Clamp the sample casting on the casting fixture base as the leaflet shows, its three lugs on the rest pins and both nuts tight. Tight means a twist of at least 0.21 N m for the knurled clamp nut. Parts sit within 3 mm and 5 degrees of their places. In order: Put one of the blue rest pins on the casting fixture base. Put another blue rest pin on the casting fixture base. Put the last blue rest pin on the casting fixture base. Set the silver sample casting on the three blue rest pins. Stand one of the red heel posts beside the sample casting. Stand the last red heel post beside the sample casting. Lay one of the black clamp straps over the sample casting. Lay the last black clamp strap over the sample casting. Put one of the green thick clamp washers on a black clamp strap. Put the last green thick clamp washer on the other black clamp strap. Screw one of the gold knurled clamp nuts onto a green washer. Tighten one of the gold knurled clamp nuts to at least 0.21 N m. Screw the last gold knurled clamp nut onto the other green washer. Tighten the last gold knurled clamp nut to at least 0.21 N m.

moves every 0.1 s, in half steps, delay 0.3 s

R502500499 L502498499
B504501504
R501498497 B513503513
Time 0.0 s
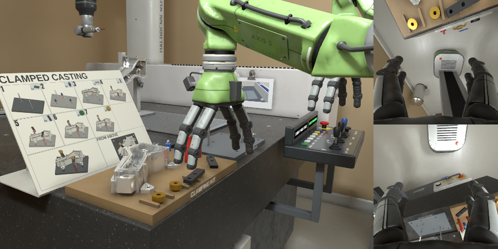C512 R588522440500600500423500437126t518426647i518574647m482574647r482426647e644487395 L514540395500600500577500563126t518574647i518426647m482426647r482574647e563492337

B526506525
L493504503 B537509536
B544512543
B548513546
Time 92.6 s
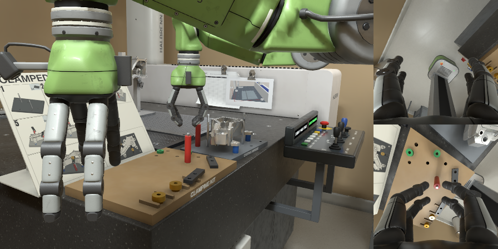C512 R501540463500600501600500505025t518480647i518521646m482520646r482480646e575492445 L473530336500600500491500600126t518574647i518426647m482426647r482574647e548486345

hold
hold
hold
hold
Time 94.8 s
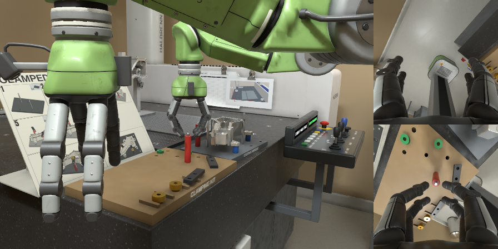C512 R501546461500600500600500509025t518480647i518521646m482520646r482480646e576494445 L473530336500600500491500600126t518574647i518426647m482426647r482574647e548486345

R503510501t500505500i500495500m500496500r500504500
R502506499t500505500i500495500m500496500r500504500
Rt501500500i500499500m500496500r500504500
Rt500499499i500500499m500496500r500504500
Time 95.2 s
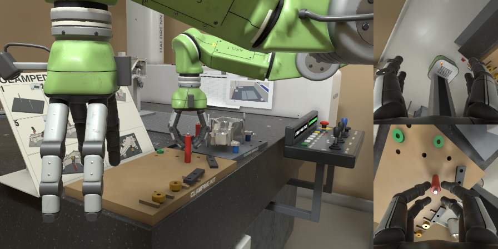C512 R502553461500600500600500509017t518484647i518517647m482517646r482483646e577497445 L473530336500600500491500600126t518574647i518426647m482426647r482574647e548486345

Ri500500499m500496500r500504500
Rt500511496i500487495m500490496r500510496
Rt500519492i500475489m500480489r500521489
Rt500524489i500467483m500474484r500527483
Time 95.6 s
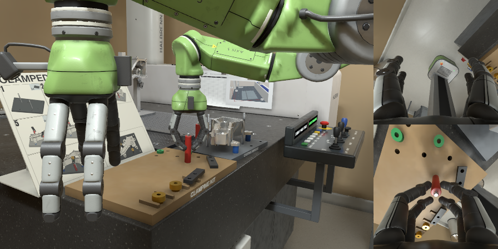C512 R502554461500600500600500509016t519485647i518516647m482513646r482487646e577497445 L473530336500600500491500600126t518574647i518426647m482426647r482574647e548486345

Rr500523486
Rm500479488r500522487
Rt500516492i500475488m500484491r500516491
Rt500506498i500491497m500494498r500506498
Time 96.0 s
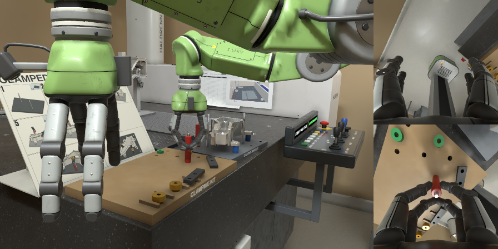C512 R502554461500600500600500509011t519488646i518515646m482505643r482495643e577497445 L473530336500600500491500600126t518574647i518426647m482426647r482574647e548486345

Rt500499500i500501500m500501500r500499500
Rt500499500i500501500m500501500r500499500
Rt500498500i500501500m500501500r500499500
Rt500498500i500501500m500502500r500498500
Rt500495499i500505499m500507500r500493500
Rt500495500i500505500m500509502r500490502
Ri500503500m500509502r500490502
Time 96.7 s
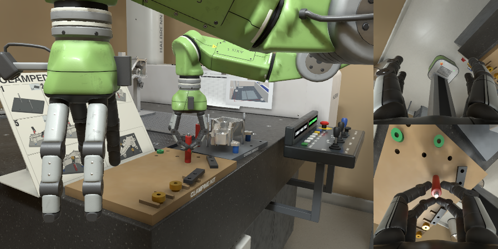C512 R502554461500600500600500509016t519485646i518517647m482508644r482493644e577497445 L473530336500600500491500600126t518574647i518426647m482426647r482574647e548486345

Rm500507502r500493502
Ri500499500r500496501
Rm500503501
R504500498r500498501
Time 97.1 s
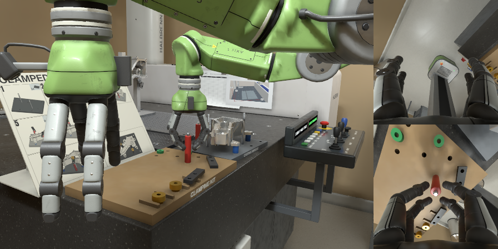C512 R502554461500600500600500509025t519480646i518521646m482516645r482483645e577497445 L473530336500600500491500600126t518574647i518426647m482426647r482574647e548486345

hold
hold
Rt500502500i500498500m500498500r500503500
Rt500505500i500496500m500496500r500506500
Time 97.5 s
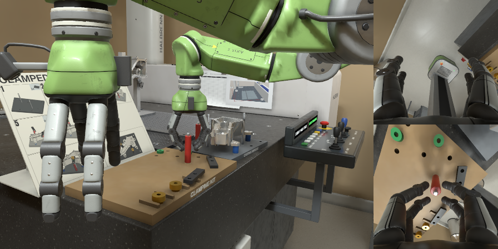C512 R502554461500600500600500509025t519480646i518520646m482520646r482480646e577497445 L473530336500600500491500600126t518574647i518426647m482426647r482574647e548486345

hold
Rt500505500i500496500m500496500r500506500
Rt500505500i500496500m500496500r500506500
Rt500499500i500501500m500496500
Rt500499500m500496500
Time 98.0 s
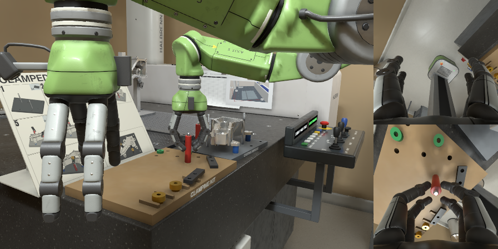C512 R502554461500600500600500509017t519484646i518517646m482517646r482485647e577497445 L473530336500600500491500600126t518574647i518426647m482426647r482574647e548486345

Rt500502499i500498499m500499500r500502499
Rt500512496i500485495m500489495r500513494
Rt500519492i500474489m500478489r500524487
Rt500523489i500467483m500473484r500528483
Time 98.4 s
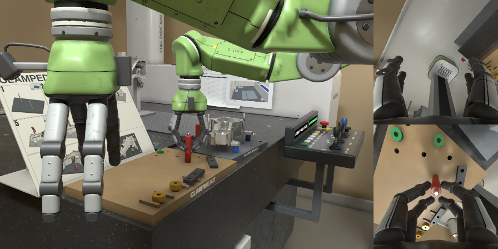C512 R502554461500600500600500509018t519484647i518518646m482512646r482490647e577497445 L473530336500600500491500600126t518574647i518426647m482426647r482574647e548486345

Rt500522488m500476486r500524485
Rt500523488
hold
hold
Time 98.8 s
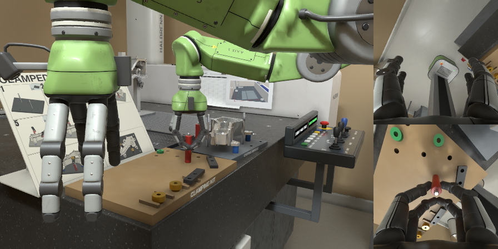C512 R502554461500600500600500509012t519487646i518515646m482507644r482497643e577497445 L473530336500600500491500600126t518574647i518426647m482426647r482574647e548486345

R503482501
R503464501
R502446499
R504434500
R509420507
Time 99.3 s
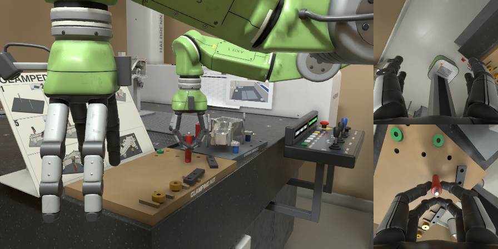C512 R502553461500600500600500509012t519488646i518515646m482507644r482497643e577497445 L473530336500600500491500600126t518574647i518426647m482426647r482574647e548486345

R518416516
R542434536500498500500
R565460559
R577482571499498498500
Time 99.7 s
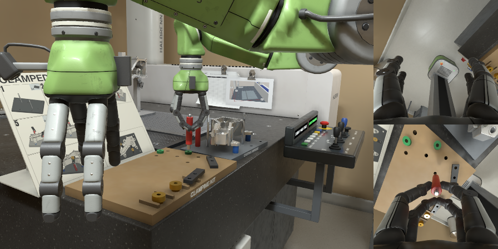C512 R502539462500600500600500509012t519488646i518515646m482507644r482497643e577492445 L473530336500600500491500600126t518574647i518426647m482426647r482574647e548486345

R581494576501496497500
R584500577501496497500
R583502575
R583500575501496497500
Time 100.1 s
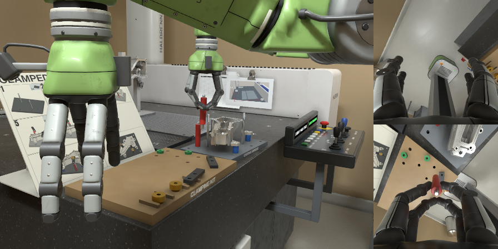C512 R514529473499600500600501510012t519488646i518515646m482507644r482497643e585487447 L473530336500600500491500600126t518574647i518426647m482426647r482574647e548486345

R583500575
R583500575501496497500
R583502575e518502512
R580510574500498500500e515508513
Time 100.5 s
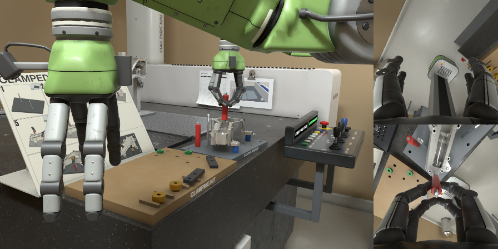C512 R532529489499600500599501513012t519488646i518515646m482507644r482497643e594486448 L473530336500600500491500600126t518574647i518426647m482426647r482574647e548486345

R575524568502498499500
R554550548501498497500
R532574528
R516574511
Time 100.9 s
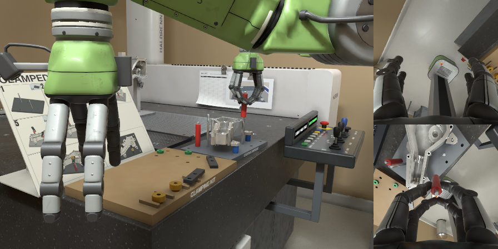C512 R549530506499600499599501515012t519488646i518515646m482507644r482497643e599487450 L473530336500600500491500600126t518574647i518426647m482426647r482574647e548486345

R505564502
R502544499
R502526499
R504514498
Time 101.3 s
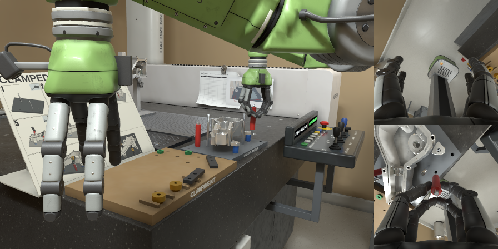C512 R557543513500600499599500515012t519488646i518515646m482507644r482497643e601493452 L473530337500600500491500600126t518574647i518426647m482426647r482574647e548486345

hold
R502500499
hold
hold
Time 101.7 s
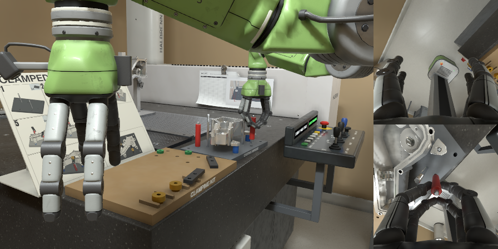C512 R557550513500600500599500515012t519488646i518515646m482507644r482497643e601496451 L473530336500600500491500600126t518574647i518426647m482426647r482574647e548486345

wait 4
R502500499
R501504497
R501506497
R501508497
R502510499
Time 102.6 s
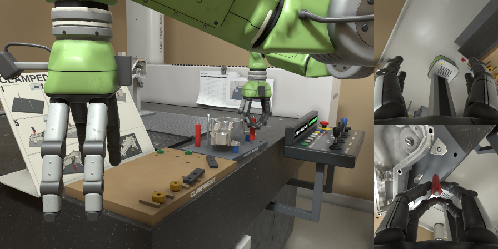C512 R557551513500600500599500515012t519488646i518515646m482507644r482497643e601496451 L473530336500600500491500600126t518574647i518426647m482426647r482574647e548486345

R502510499
R502510499
R502510499501500502500
R502510499
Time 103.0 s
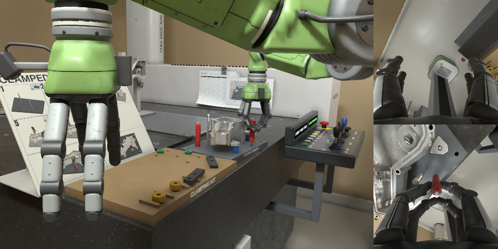C512 R557553513500600500599500515012t519488646i518515646m482507644r482497643e601497451 L473530336500600500491500600126t518574647i518426647m482426647r482574647e548486345

R502510499
R502506499
R502502499
hold
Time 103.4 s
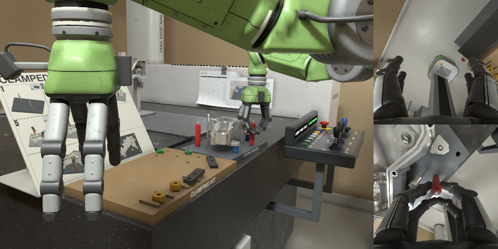C512 R557555513500600500599500515012t519488646i518515646m482507644r482497643e601498450 L473530337500600500491500600126t518574647i518426647m482426647r482574647e548486345

hold
Rt500511495i500483493m500487494r500512493
R502500499t500499500i500499500m500499500r500501500
Ri500501500m500501500r500499500
Rt500499500i500502500m500501500r500499500
Rt500499500i500502500m500502500r500499500
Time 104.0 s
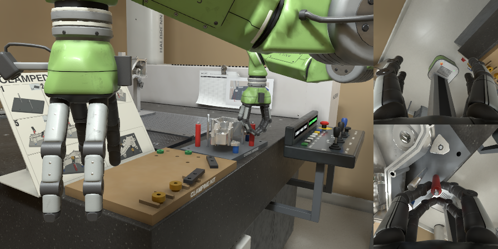C512 R557556513500600500599500515012t519487646i518515646m482507644r482497644e601498450 L473530336500600500491500600126t518574647i518426647m482426647r482574647e547486345

Rt500498500i500502500m500502500r500498500
Rt500493500i500506500m500508501r500488501
Rm500509501r500486502
Rt500496500i500503500m500509502r500488502
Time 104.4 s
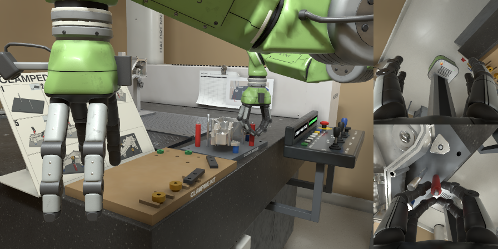C512 R557556513500600500599500515017t519485647i518518646m482509645r482495644e601498450 L473530337500600500491500600126t518574647i518426647m482426647r482574647e547486345

Ri500499500r500493501
R502488499i500499500m500503501
R502472499m500502500
R502458499r500499500
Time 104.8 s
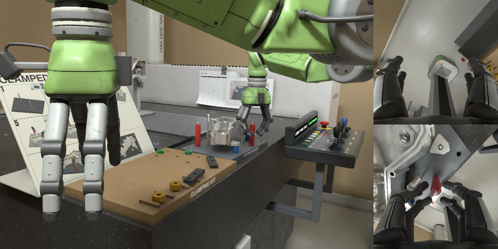C512 R557556513500600500599500515028t519478647i518523646m482519646r482482646e601498450 L473530336500600500491500600126t518574647i518426647m482426647r482574647e548486345

R499448498
R499452498
R501466497
R501482497
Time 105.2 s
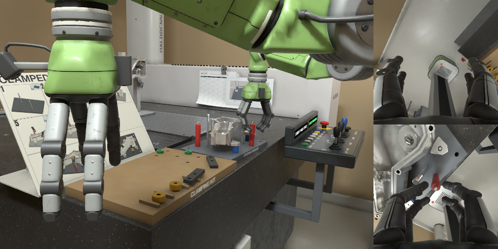C512 R557551513500600500599500515027t519478647i518522646m482521646r482479646e601496450 L473530337500600500491500600126t518574647i518426647m482426647r482574647e548486345

R500492500
R502496499
hold
hold
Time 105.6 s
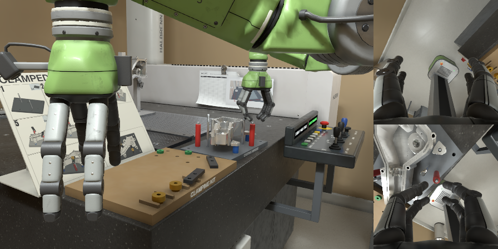C512 R556543513500600500599500515027t519478647i518522646m482521646r482479646e601493451 L473530336500600500491500600126t518574647i518426647m482426647r482574647e548486345

hold
Rt500496502i500504502m500504502r500495502
Rt500481504i500518504m500519504r500481504
Rt500463504i500537504m500537504r500463504
Rt500456499i500545499m500544499r500456499
Rt500469496i500535496m500535496r500465496
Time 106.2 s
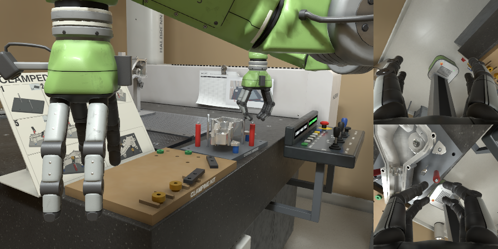C512 R556543513500600500599500515029t519478647i518522647m482522647r482478647e601493451 L473530336500600500491500600126t518574647i518426647m482426647r482574647e548486345

Rt500481495
hold
Ri500503499r500497499
Rt500500499
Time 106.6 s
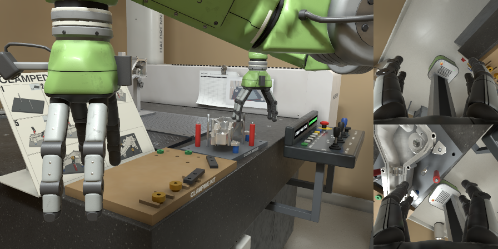C512 R556543513500600500599500515118t519433649i518566649m482566649r482434649e601493451 L473530337500600500491500600126t518574647i518426647m482426647r482574647e548486345

Rt500503500i500500499m500500499r500500499
R497500497t500509501i500494500m500494500r500506500
R492500492t500513501i500488500m500489500r500512500
R484500483t500511500i500488500m500489500r500512500
